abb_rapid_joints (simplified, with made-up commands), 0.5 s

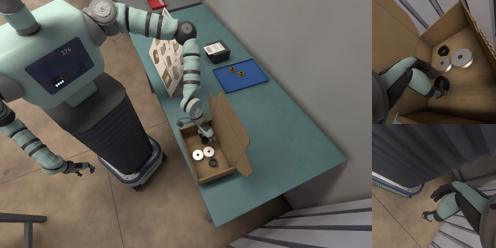R joints -39 12 -6 103 51 -57 -75, 101 -265 611, 4 -29 -96, 36 90 -26, 39, tips 13 13 105, 18 65 106, 4 65 106. L joints 69 53 -93 89 47 -49 96, 555 218 817, 0 0 -100, -100 3 0, 37, tips 13 -11 105, 18 -61 105, 3 -61 105. Torso joints 288. Base. Camera 720 -108 1589, -33 38 -87, 79 62 -3
T_ROB_R: MoveAbsJ [-38.7,12.0,-5.6,103.0,51.5,-57.1,-75.1], v10, fine, tool0;
T_ROB_R: g_MoveTo 39.3;
T_ROB_R: Set_thumb [12.7,13.4,104.6];
T_ROB_R: Set_index [17.7,65.2,105.6];
T_ROB_R: Set_middle [3.8,65.4,105.7];
T_ROB_L: MoveAbsJ [69.3,52.9,-93.5,89.0,47.2,-49.4,95.5], v10, fine, tool0;
T_ROB_L: g_MoveTo 36.6;
T_ROB_L: Set_thumb [13.1,-11.4,104.7];
T_ROB_L: Set_index [17.6,-60.6,105.4];
T_ROB_L: Set_middle [3.2,-60.6,105.1];
Set_torso [287.5];
Set_base [0.0,0.0,0.0];

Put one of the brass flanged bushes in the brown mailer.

T_ROB_R: MoveAbsJ [-38.7,11.9,-5.7,102.8,51.4,-57.0,-75.2], v10, fine, tool0;
T_ROB_R: g_MoveTo 39.6;
T_ROB_R: Set_thumb [12.3,13.1,104.6];
T_ROB_R: Set_index [17.6,64.6,106.0];
T_ROB_L: MoveAbsJ [80.9,64.5,-93.3,103.7,62.3,-54.9,88.5], v300, fine, tool0;
T_ROB_L: g_MoveTo 59.1;
T_ROB_L: Set_thumb [13.1,-3.1,104.7];
T_ROB_L: Set_index [18.0,-74.7,105.4];
T_ROB_L: Set_middle [3.2,-74.5,105.1];
